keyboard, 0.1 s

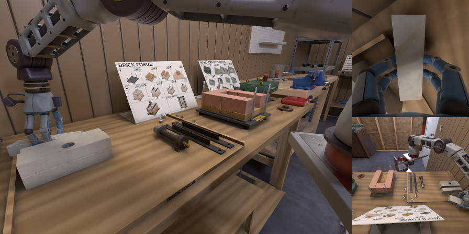R -412 236 469, -3 100 -6, -27 5 96, 50, tips 18 -34 146, 18 33 146, -18 32 146, -18 -34 146. Base. Camera 1096, 0 34 94, 100 1 0

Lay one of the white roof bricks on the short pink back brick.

> r13 w1 x15
